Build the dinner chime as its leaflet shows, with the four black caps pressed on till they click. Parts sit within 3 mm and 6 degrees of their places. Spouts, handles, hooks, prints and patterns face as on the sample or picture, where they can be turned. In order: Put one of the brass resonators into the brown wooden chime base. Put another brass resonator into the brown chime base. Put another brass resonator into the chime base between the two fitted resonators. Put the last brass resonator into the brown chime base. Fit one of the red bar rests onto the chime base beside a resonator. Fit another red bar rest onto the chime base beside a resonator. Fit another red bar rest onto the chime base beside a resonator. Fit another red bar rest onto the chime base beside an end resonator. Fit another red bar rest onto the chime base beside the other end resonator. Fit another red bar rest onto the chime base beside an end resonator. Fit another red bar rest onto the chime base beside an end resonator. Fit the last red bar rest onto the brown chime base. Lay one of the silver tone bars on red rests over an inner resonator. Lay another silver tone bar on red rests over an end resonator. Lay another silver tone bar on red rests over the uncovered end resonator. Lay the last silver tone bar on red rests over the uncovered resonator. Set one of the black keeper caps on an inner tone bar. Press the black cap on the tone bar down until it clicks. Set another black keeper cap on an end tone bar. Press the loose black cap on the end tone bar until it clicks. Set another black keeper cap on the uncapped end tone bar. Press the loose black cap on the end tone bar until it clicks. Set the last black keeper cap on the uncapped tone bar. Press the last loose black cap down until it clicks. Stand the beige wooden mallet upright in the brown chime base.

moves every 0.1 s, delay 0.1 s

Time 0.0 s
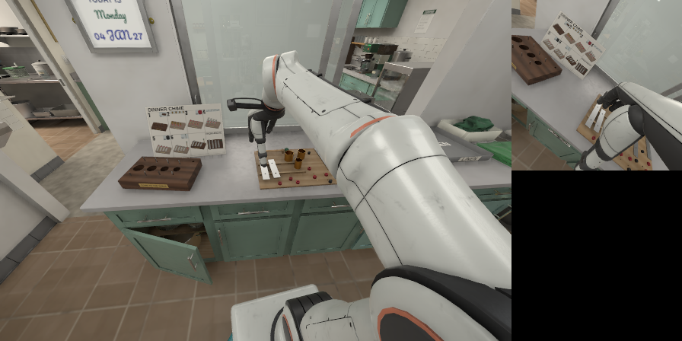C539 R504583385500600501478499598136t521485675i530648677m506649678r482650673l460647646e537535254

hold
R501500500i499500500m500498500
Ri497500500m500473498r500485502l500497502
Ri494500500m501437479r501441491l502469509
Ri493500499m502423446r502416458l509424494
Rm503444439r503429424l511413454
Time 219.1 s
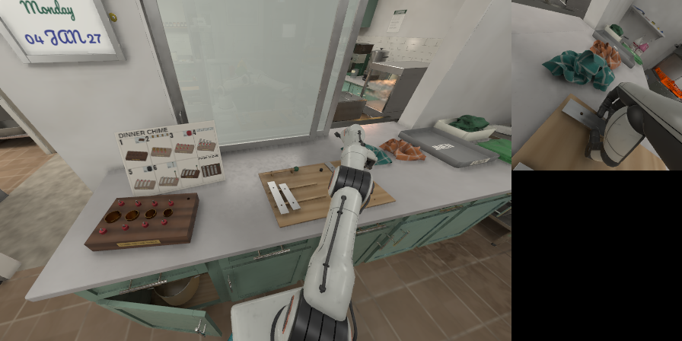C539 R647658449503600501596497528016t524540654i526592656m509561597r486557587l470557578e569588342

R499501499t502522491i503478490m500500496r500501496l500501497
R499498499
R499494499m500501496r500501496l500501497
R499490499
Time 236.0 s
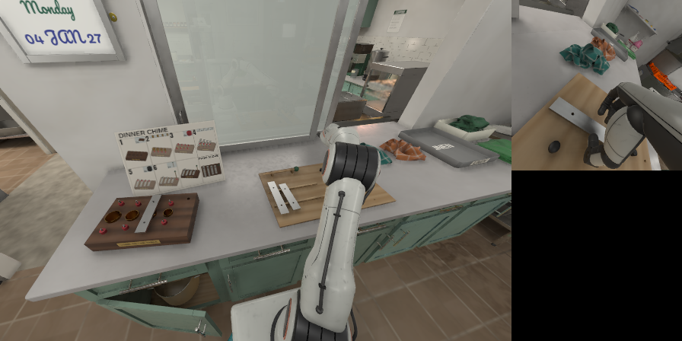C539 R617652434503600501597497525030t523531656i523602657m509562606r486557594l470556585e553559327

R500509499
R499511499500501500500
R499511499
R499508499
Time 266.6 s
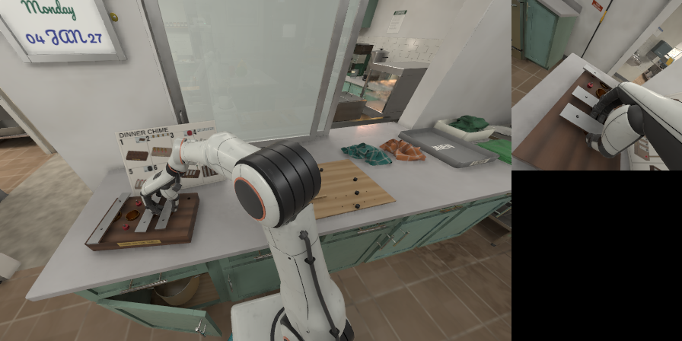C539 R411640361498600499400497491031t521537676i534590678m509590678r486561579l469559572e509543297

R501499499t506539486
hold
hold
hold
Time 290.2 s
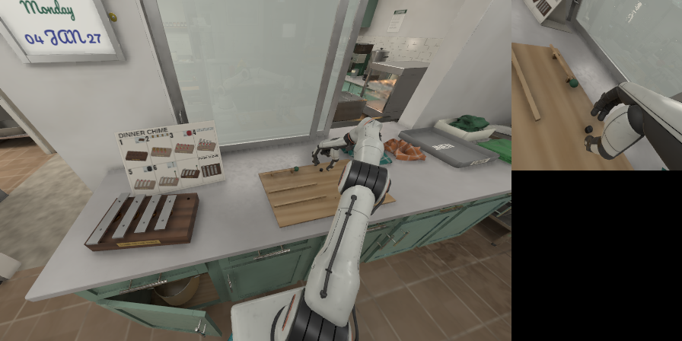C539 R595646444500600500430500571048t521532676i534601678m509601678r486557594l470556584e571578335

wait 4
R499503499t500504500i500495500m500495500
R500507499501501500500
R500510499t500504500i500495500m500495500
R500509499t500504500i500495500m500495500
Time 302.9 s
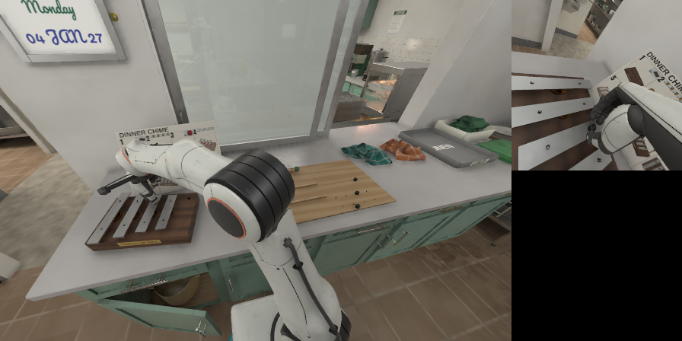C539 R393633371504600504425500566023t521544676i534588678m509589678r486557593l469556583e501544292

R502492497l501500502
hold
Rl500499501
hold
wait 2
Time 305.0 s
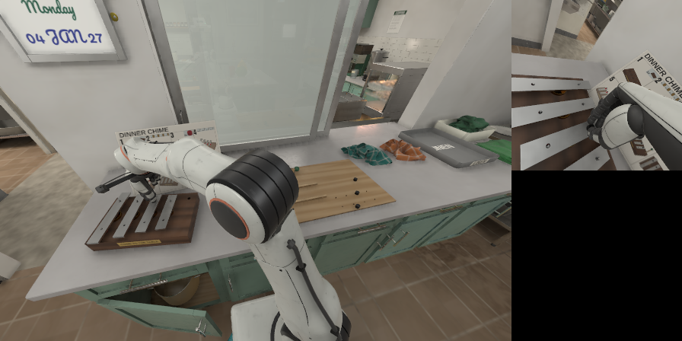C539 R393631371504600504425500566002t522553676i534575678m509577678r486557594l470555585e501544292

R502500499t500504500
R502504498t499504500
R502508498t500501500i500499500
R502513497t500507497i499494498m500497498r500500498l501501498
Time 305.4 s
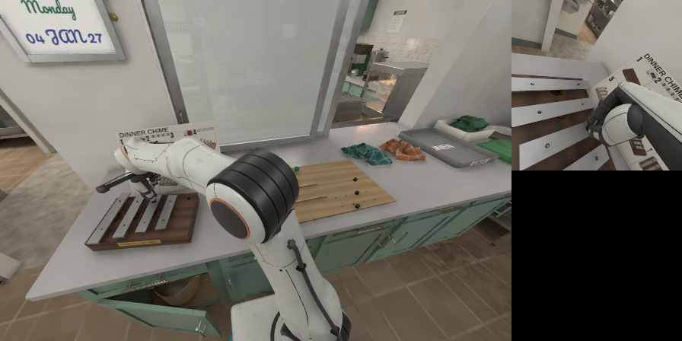C539 R393632371503600504425499566000t522557677i534573678m509573677r486557594l470555585e501544292

R503517496t501508497i499495498m500497499r500500496l501501497
R503519496t500505499m500499501
R503521497r500500497l500500498
Rt500505499
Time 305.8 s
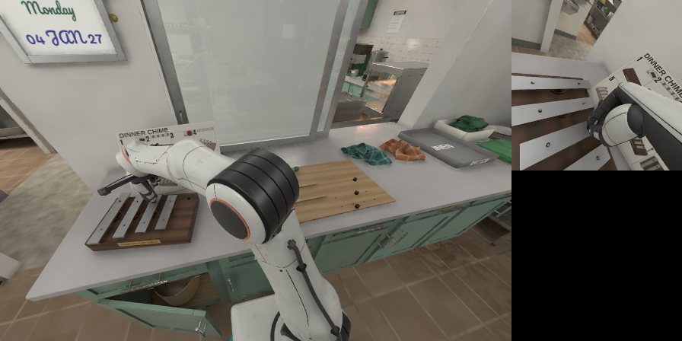C539 R393633371502600505425498566000t522558676i534572678m508569675r486557591l470556582e501544292

hold
hold
R501507498t500504499i499497500m500502502
R500496499t500495500i500506501m501511503r500500501l500500501
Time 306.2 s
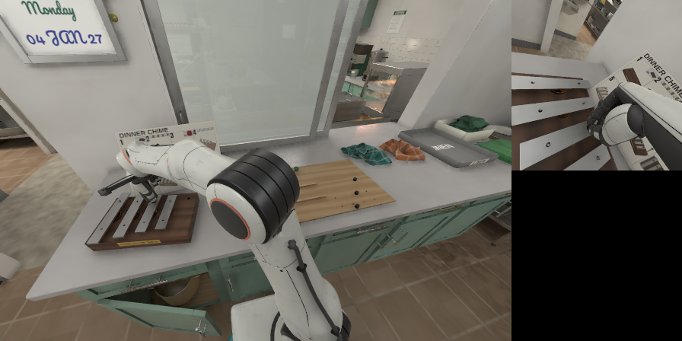C539 R393632371503600505425499566000t522558676i534573678m508569676r486557590l470556581e501544292

R499489499t500482501i500520501m501524503r500500503l500500502
R502484499t500475501i500525500m501529502l500500503
R512480500i500521499m500521500r500500503
R524477501t500489500i499512499
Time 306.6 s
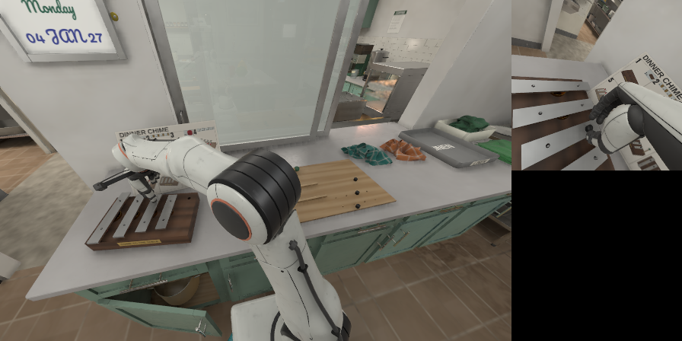C539 R395627371504600504425500566040t522535677i534596679m509598678r486557593l469556584e504543291

R537479501500504501500
R548483501500508500500
R552486501500510500500
R553487501499512500500
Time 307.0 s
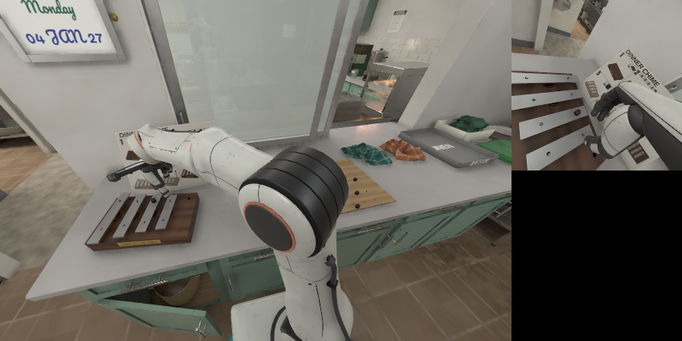C539 R414619372502600504432499573048t522532677i533601678m509601678r486557594l469556584e517537283

R554488501499513499500
R554489501500514499500
R554490501500514499500
R554492501500513499500
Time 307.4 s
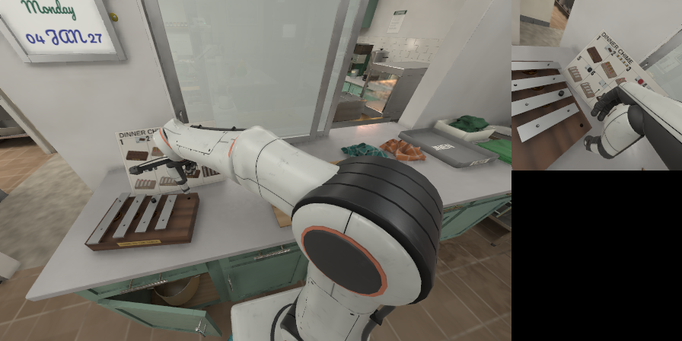C539 R437615372502600503449498586048t522532677i533601678m509601678r486557594l469556584e530534273

R553493502500513498500
R554494502499513498500
R554495502499513499500
R554496501500513499500
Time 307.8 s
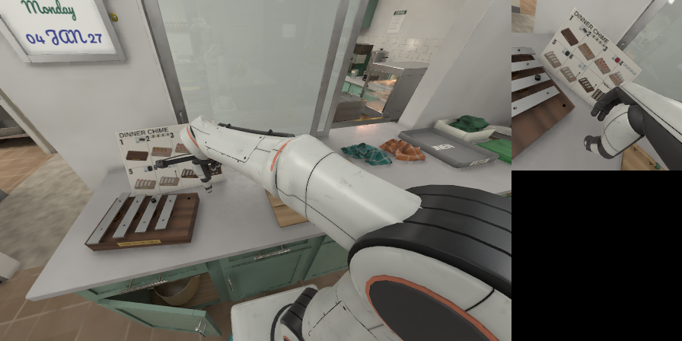C539 R460613373502600502466499594048t522532677i533601678m509601678r486557594l469556584e539535263

R555497501500514499500
R554498502500513499500
R553499502500513498500
R554499502500514498500
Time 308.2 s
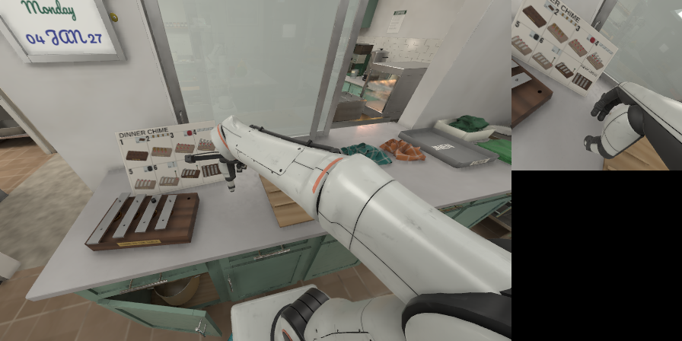C539 R483612374501600502486498599048t522532677i533601678m509601678r486557594l469556584e543536252

R554499502500514499500
R555500502499513499500
R555500502499513498500
R554500503500513498500
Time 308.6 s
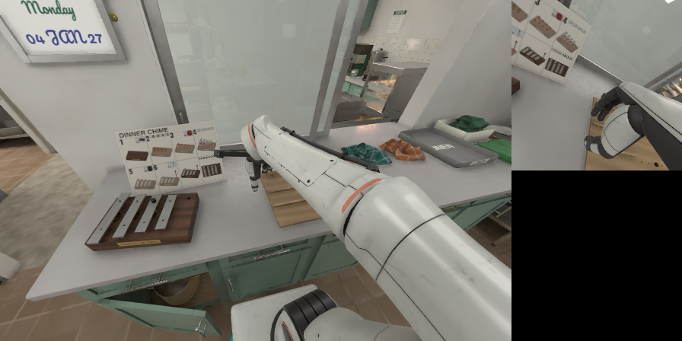C539 R507612375501600501506499600048t522532677i533601678m509601678r486557594l469556584e542538244

R554500502500514499500
R553499502500514499500
R554499502500513498500
R554500502500513498500
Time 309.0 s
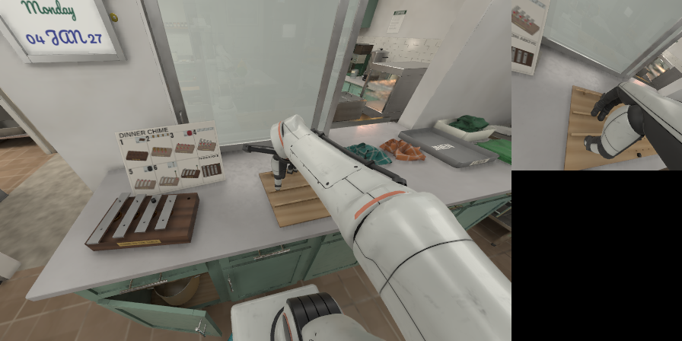C539 R530612375501600501526499597048t522532677i533601678m509601678r486557594l469556584e537539240

R555502503500514499500
R555504503500514499500
R554506502500513498500
R553509502500513498500
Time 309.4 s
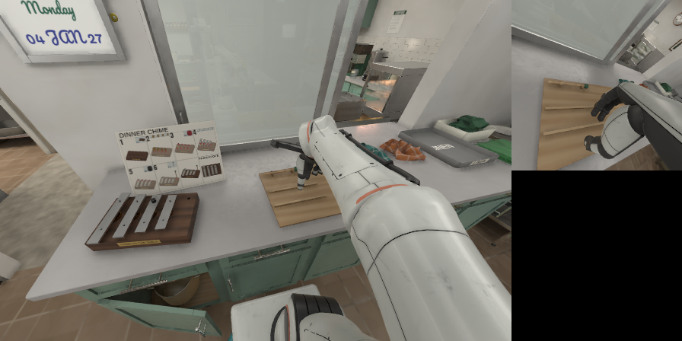C539 R554614376500600500545500590048t522532677i533601678m509601678r486557594l469556584e530538243

R553512502500514499500
R552514502500514499500
R551517502500513498500
R550520502500513498500
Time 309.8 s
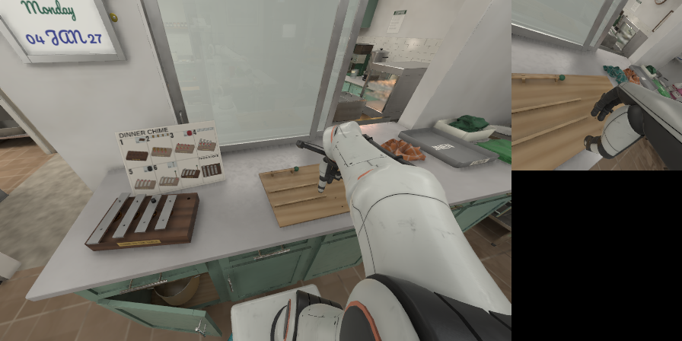C539 R576620377499600500562501579048t522532677i533601678m509601678r486557594l469556584e528536252

R548522502500513499500
R548524501500514499500
R548525501500514498500
R547525501500513498500
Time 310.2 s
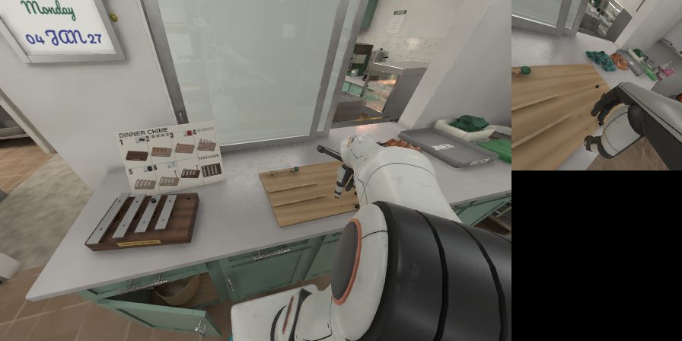C539 R597630378499600499576501565048t522532677i533601678m509601678r486557594l469556584e532534265

R546526502500510498500
R543526502501506498500
R536525501
R526521500
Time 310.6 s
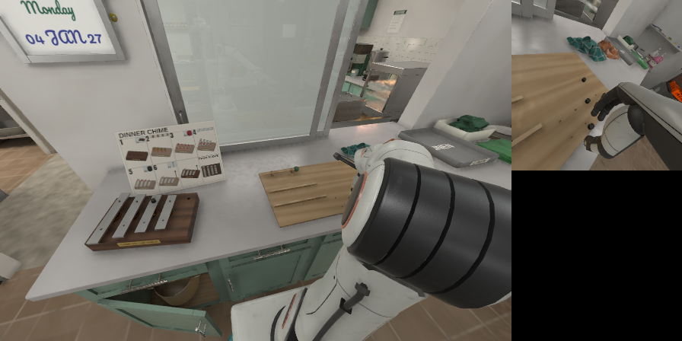C539 R615642378498600500582501557048t522532677i533601678m509601678r486557594l469556584e539535278

R514514500500501498500
R505509500
hold
hold
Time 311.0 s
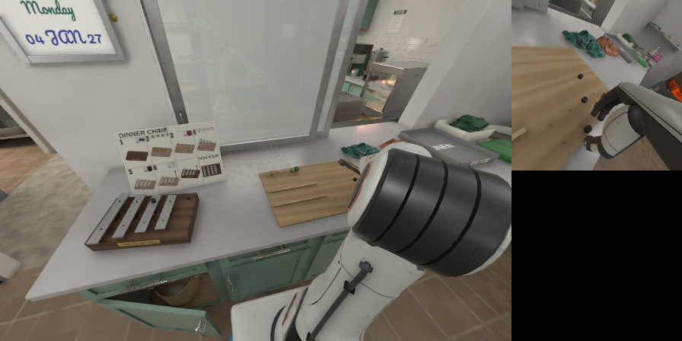C539 R619646379500600499583501556048t522532677i533601678m509601678r486557594l469556584e542536281

hold
hold
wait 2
R499500500
R498500500
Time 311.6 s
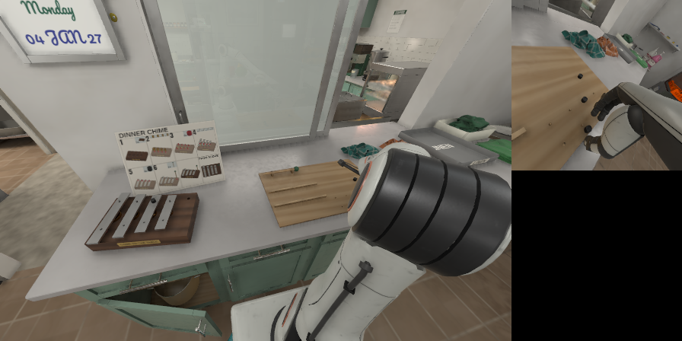C539 R619646379500600500583500556048t522532677i533601678m509601678r486557594l469556584e542535281

hold
hold
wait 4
R500504500t500507500i500495500m500495500
R501508500501500500500
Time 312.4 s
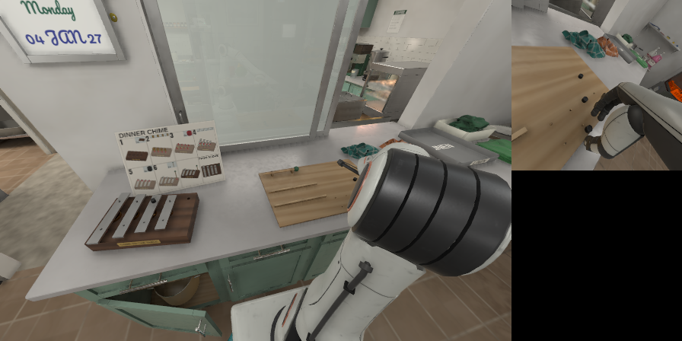C539 R619647379500600500583500556048t522532677i533601678m509601678r486557594l469556584e542536281

R501510499t500507500i500495500m500495500
R500510499t500506500i500494500m500495500
R500509499t500505500m500495500
R500507499t499505500i500494500m500495500
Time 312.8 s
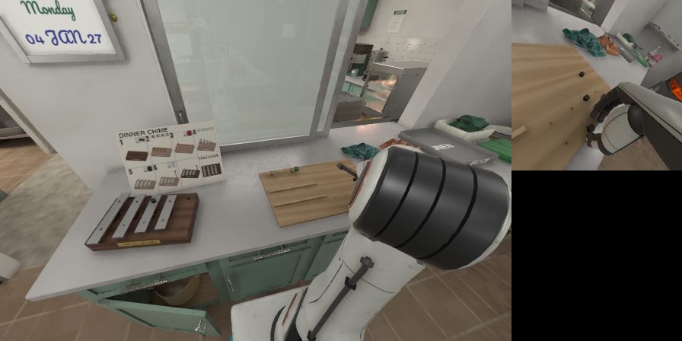C539 R619651379500600500583500556031t522541677i533594678m509594678r486557594l469556584e543536283

Rt499505500i500494500m500495500
Rt500506500i500494500m500495500
Rt500506499i500494500m500495500
R500501500500500500500t500507499i500494500m500495500
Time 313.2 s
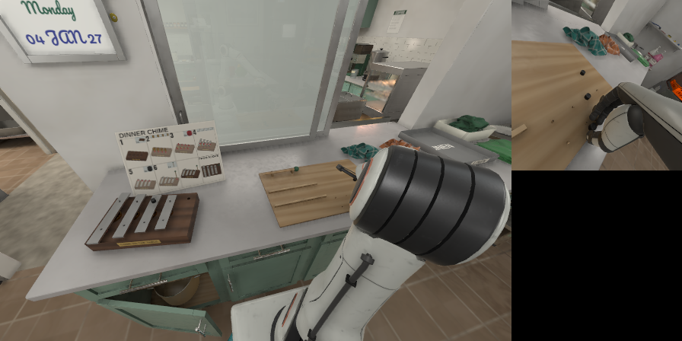C539 R619652379500600500583500556021t521545678i533586678m509587678r486557594l469556584e544536283

Rt500507499i500494500m500495500
Ri500494500m500495500
R499501499t500499500i500499500m500495500
Ri500500499m500494500
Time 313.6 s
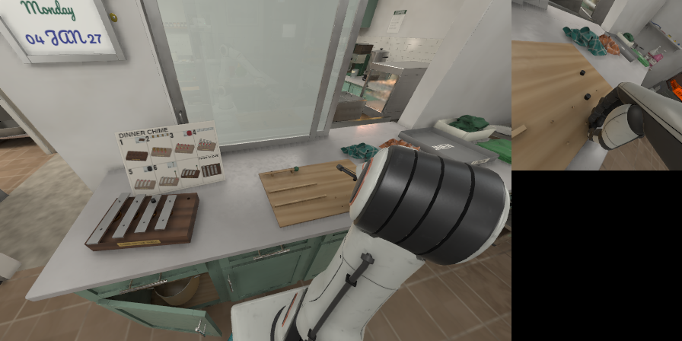C539 R619652379500600501583500556010t521550677i534581679m509582678r486557594l469556584e544536283

Rt501505499i500496499m500499499
Rt501511497i499493498m500499498r500500497l501500498
Rt501516495i499491497m499497497r500500496l501501496
Rt501516495m499494497r500500496
